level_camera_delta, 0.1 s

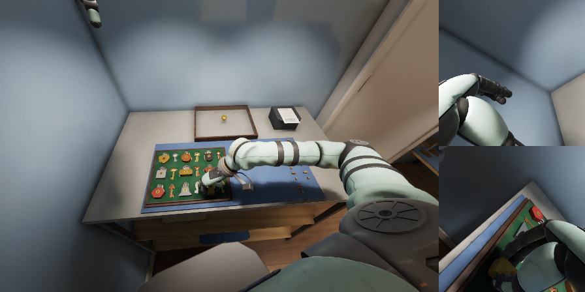R -14 522 249, 0 100 0, -99 0 -12, 17, tips 13 24 104, 20 53 105, 5 54 105. L -194 49 321, -18 98 7, 47 15 -87, 81, tips 13 10 103, 18 -89 104, 3 -90 105. Base. Head -22 45. Camera 565, 2 75 66, 100 -3 0

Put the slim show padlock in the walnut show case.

R499507501500501500485t501514495i499493498m499493497 L500500500500500500500 B500500500
